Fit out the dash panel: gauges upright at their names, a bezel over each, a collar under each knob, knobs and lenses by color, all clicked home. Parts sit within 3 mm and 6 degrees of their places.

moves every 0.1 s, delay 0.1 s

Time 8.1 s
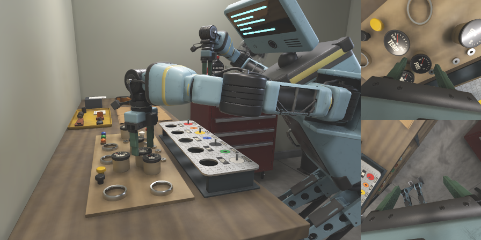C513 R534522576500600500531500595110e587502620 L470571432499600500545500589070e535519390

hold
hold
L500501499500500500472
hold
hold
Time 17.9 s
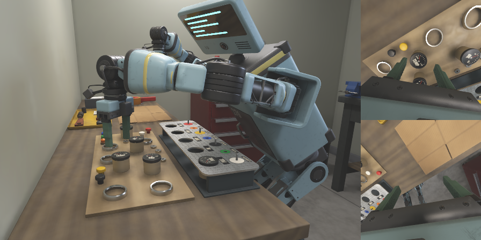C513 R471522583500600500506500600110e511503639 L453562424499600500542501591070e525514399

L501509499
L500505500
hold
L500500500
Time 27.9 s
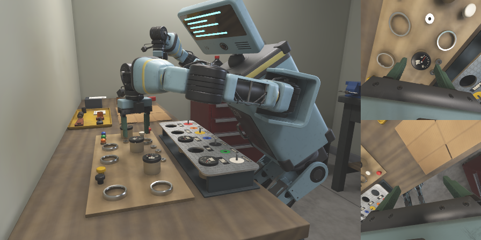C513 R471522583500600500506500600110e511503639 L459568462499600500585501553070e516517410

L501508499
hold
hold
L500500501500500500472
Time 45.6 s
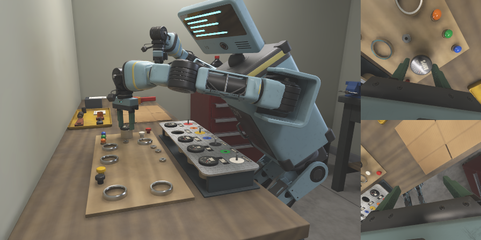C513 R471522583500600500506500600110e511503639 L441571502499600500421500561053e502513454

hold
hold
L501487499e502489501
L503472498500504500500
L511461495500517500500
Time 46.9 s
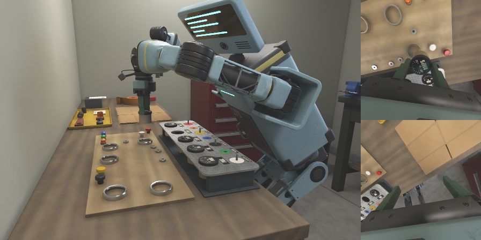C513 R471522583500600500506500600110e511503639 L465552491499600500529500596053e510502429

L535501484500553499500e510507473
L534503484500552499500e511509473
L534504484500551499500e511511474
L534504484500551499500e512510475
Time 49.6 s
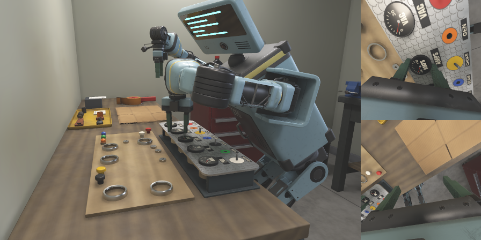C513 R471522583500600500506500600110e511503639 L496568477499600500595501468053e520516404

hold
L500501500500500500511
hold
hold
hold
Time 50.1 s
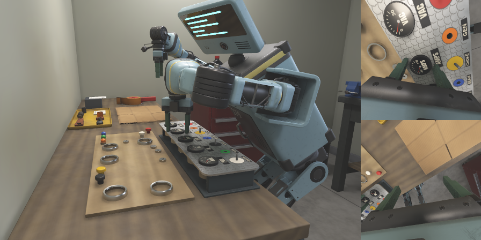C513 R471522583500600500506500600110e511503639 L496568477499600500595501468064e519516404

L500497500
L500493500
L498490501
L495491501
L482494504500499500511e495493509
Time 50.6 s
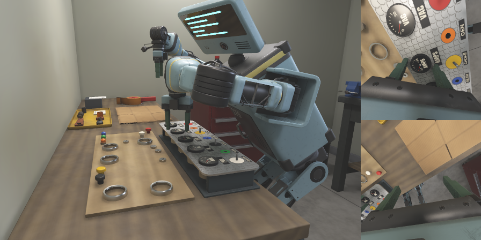C513 R471522583500600500506500600110e511503639 L496565477499600500595501468064e520515405

L463497508500498500500
L448499511500497500500
L442501512501496500500
L448506511501497500500
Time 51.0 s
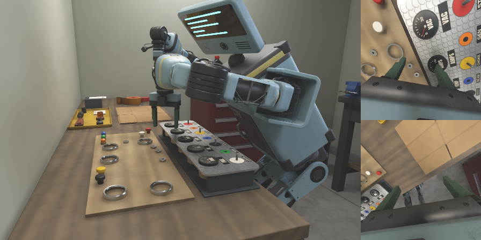C513 R471522583500600500506500600110e511503639 L481563480500600500596500471075e515514412

L462515508500498501500e487506522
L477519505500498501500
L490518502
L498513500
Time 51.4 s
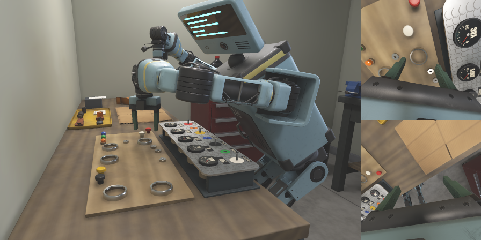C513 R471522583500600500506500600110e511503639 L464569484500600500597500474075e509517422

L500505500
L500501500
hold
hold
L500508500
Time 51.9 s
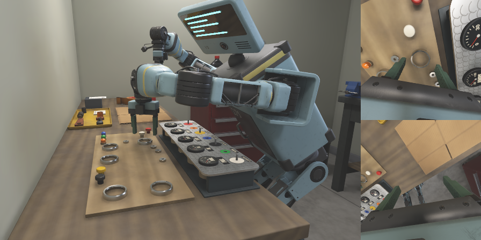C513 R471522583500600500506500600110e511503639 L463572484499600501597501475075e509519422

L499515501
L499518500
L499516500
L500511500
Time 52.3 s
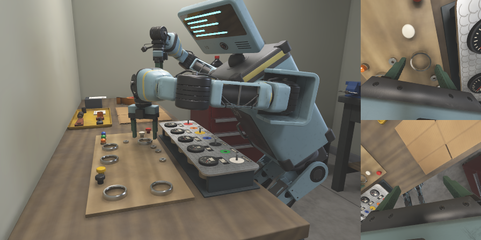C513 R471522583500600500506500600110e511503639 L463577484499600501597501475075e508522422

L500505500
hold
hold
L500500500500500500472
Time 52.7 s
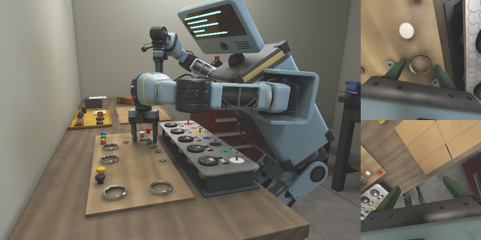C513 R471522583500600500506500600110e511503639 L463580484499600501597501475075e508524422

hold
hold
hold
hold
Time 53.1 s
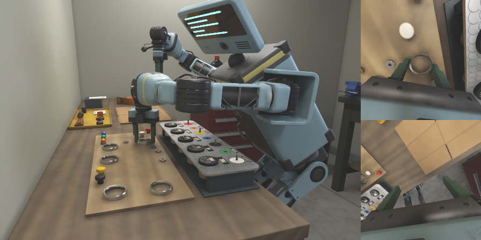C513 R471522583500600500506500600110e511503639 L463580484499600501597501475059e508524421

hold
L500487501
L502473502e501482502
L511461507
L522459514
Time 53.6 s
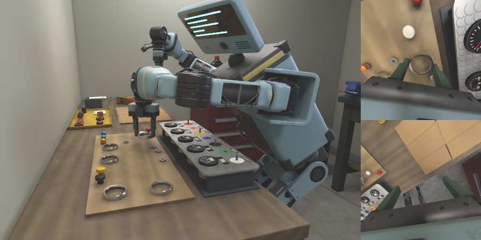C513 R471522583500600500506500600110e511502639 L464572485499600501597501475059e508520422

L531469520
L537484523
L539496524e499493506
L537502523e498493509
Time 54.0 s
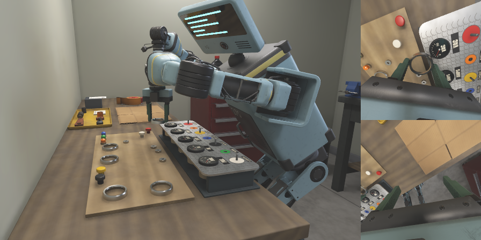C513 R471522583500600500506500600110e511502639 L478561494499600501597501475059e509513423

L527503518
L517504511
L507503505500500499500
L502502501
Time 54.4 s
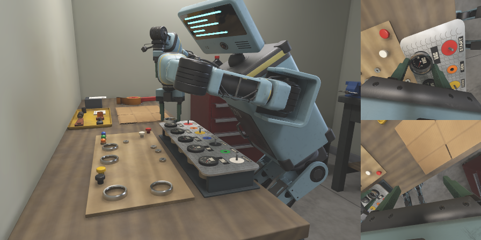C513 R471522583500600500506500600110e511503639 L489562501499600501597501475059e508511426

L500501500
L500501500
hold
hold
hold
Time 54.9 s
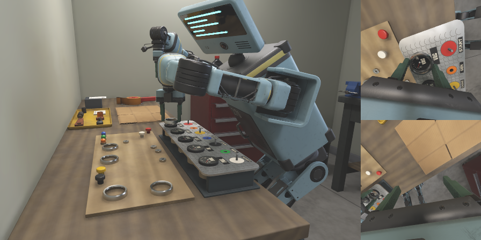C513 R471522583500600500506500600110e511503639 L489563501500600501597500475059e508512427

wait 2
L499502500
L499505499
L499507499
L500508500
L500508500
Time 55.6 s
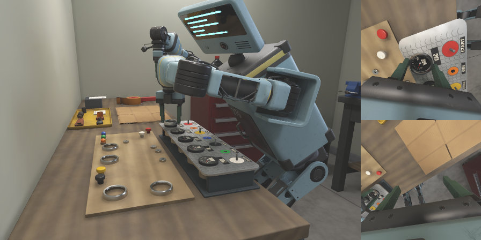C513 R471522583500600500506500600110e511503639 L488565501500600501597500475059e508513426

L500508500
L500510500
L500515500500500500500
L500516500
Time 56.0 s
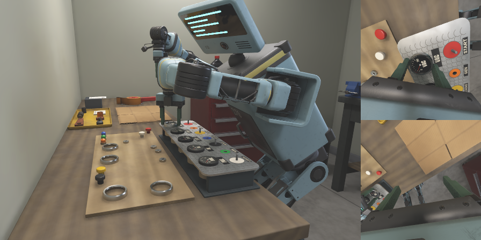C513 R472522583500600500506500600110e511502639 L488567501499600501597501475059e507514426

hold
hold
hold
L499507500
L500503500
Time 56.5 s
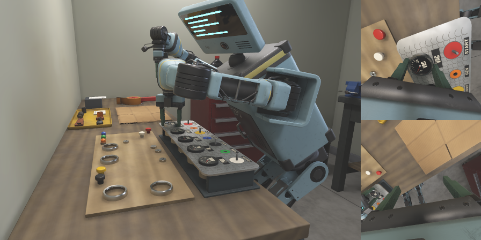C513 R472522583500600500506500600110e511503639 L489568501499600501597501474059e507515426

L500501500
L500500500
hold
hold
L499499500
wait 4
L500499500500500500510
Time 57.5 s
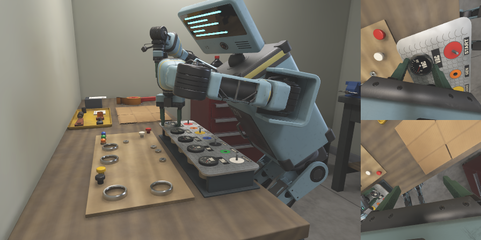C513 R471522583500600500506500600110e511503639 L489568501499600501597501474059e507515426

hold
L500499500
hold
L500497500
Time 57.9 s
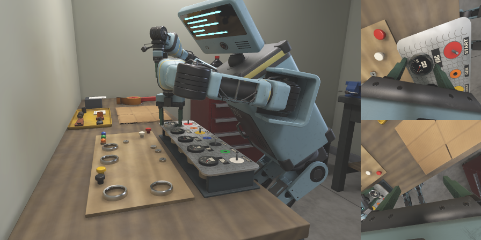C513 R471522583500600500506500600110e511503639 L488567501499600501597501474069e507515426

L500491500
L498488499
L495490497
L483494490500500500506e503495495
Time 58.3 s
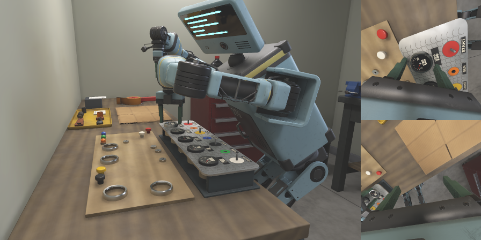C513 R471522583500600500506500600110e511503639 L488564501499600501597501474069e508513426

L465497480
L451500472
L445503468
L443505468e499506501
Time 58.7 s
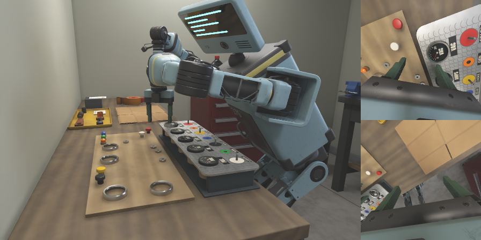C513 R471522583500600500506500600110e512502639 L474562493500600501597501474075e508513424

L443508468500500501500e496506506
L444510468e495507511
L447511470500500501500
L452512473
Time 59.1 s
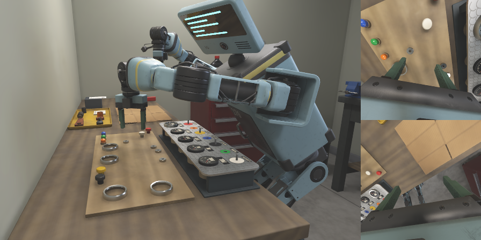C513 R471522583500600500506500600110e511503639 L450566478500600501597500475075e507517427

L463511480
L476510487
L488507494
L496504500
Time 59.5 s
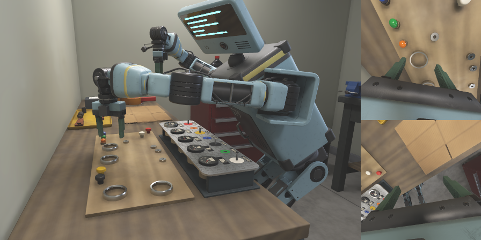C513 R471522583500600500506500600110e511503639 L434571468500600500597500475075e503521436

L499502501500500501500
L500501501
hold
hold
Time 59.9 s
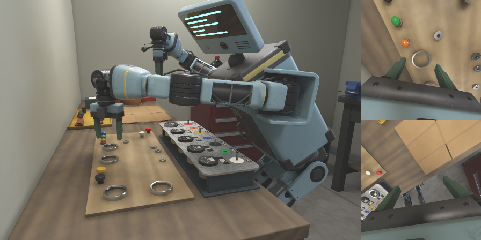C513 R471522583500600500506500600110e511503639 L433572468499600500597501475075e503521437

L501507499
L501515499
L500519499499500499500
L500517499
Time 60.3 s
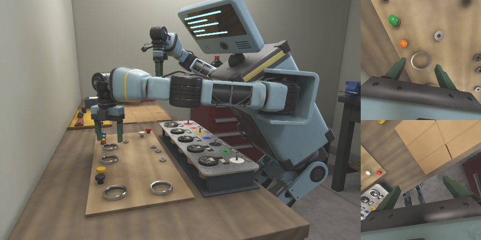C513 R471522583500600500506500600110e511503639 L433575468499600500597501475075e503523436

L500512500500500500500
L500505500
L500502500
hold
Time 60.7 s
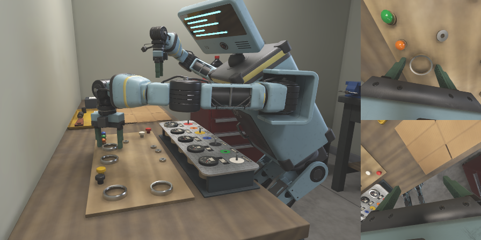C513 R471522583500600500506500600110e511503639 L433580468500600500597500475075e503526436

hold
L500500500500500500472
hold
hold
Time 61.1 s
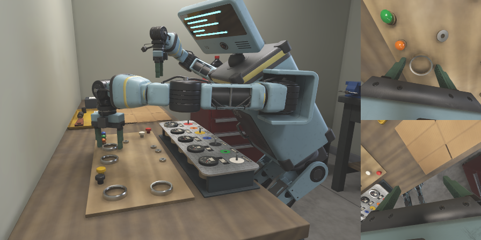C513 R471522583500600500506500600110e511503639 L433581468500600500597500475069e503526436

hold
hold
hold
L501487500e501491499
L505472500e502481496
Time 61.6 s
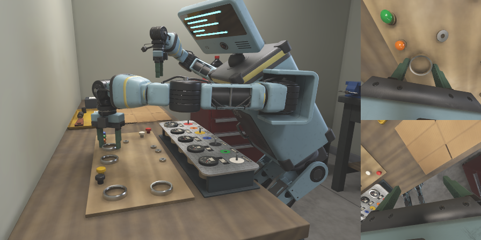C513 R471522583500600500506500600110e511503639 L433580468500600500597500475059e503526436

L517460502
L531457504
L542468505
L550481507500500499500e516489466
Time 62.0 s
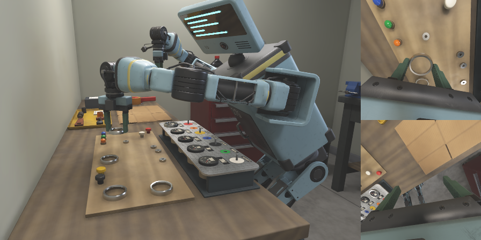C513 R471522583500600500506500600110e511503639 L442563469499600500597501475059e506517429

L555492508e516493468
L557498508e516496471
L558502508e515498475
L558504508e513499480
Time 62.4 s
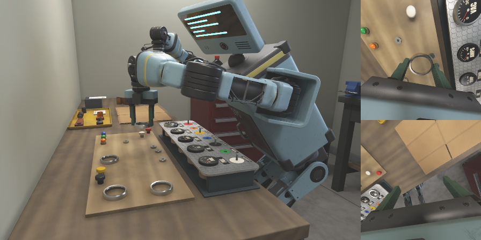C513 R471522583500600500506500600110e511503639 L466560473499600500597501475059e513513414

L558505508500500499500e512499483
L555505508e510499487
L543505507e507498492
L529504505e504500495
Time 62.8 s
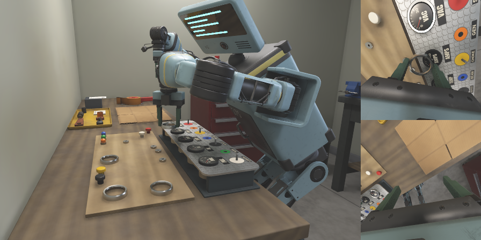C513 R471522583500600500506500600110e511502639 L490562476499600500597501474059e519513406

L515503502
L505502501500500499500
hold
L500501500
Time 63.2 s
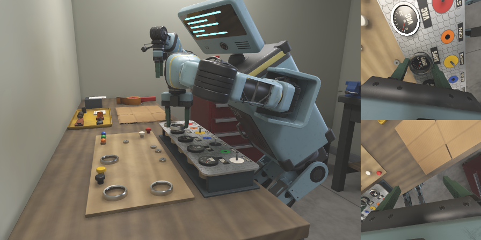C513 R471522583500600500506500600110e511503639 L496563477500600500597500475059e520513405

L500501500
hold
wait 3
L500503500
L500505500500500501500
